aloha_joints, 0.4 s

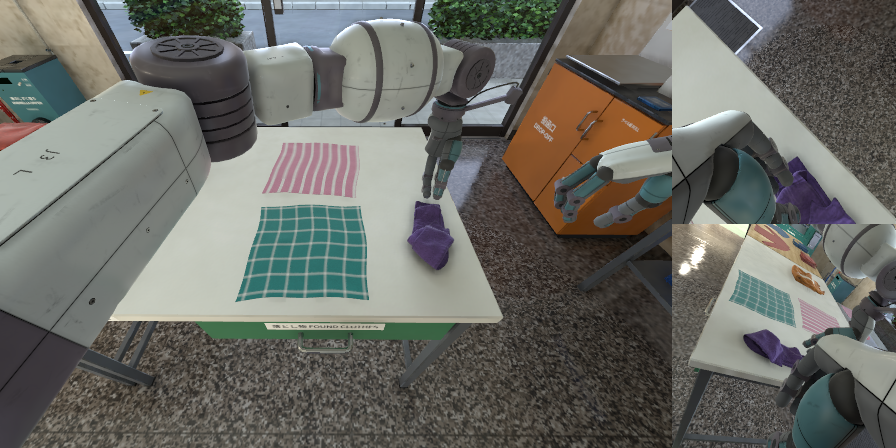R joints 124 91 -87 111 120 -69 -53, 573 -457 937, 0 0 -100, 38 93 0, 31, tips 21 32 153, 30 83 155, 6 84 154. L joints 125 -2 -95 65 96 -88 55, 717 -238 869, -63 13 -76, -75 15 65, 23, tips 22 -36 153, 30 -79 155, 6 -80 155. Torso joints 328. Base. Head 0 48. Camera 245 0 1276, 67 0 -74, 0 -100 0
[2.188, -0.029, -1.659, 1.139, 1.676, -1.537, 0.963, 0.19, 0.022, -0.036, 0.153, 0.030, -0.079, 0.155, 0.006, -0.080, 0.155, 2.160, 1.581, -1.513, 1.931, 2.090, -1.198, -0.919, 0.26, 0.021, 0.032, 0.153, 0.030, 0.083, 0.155, 0.006, 0.084, 0.154, 0.328, 0.000, 0.000, 0.000, 0.003, 0.838]

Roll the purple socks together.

[2.204, -0.006, -1.658, 1.195, 1.642, -1.506, 0.999, 0.19, 0.021, -0.036, 0.153, 0.030, -0.078, 0.155, 0.006, -0.080, 0.155, 2.159, 1.583, -1.513, 1.933, 2.089, -1.197, -0.919, 0.26, 0.021, 0.032, 0.153, 0.030, 0.084, 0.154, 0.006, 0.084, 0.154, 0.329, 0.000, 0.000, 0.000, 0.003, 0.838]
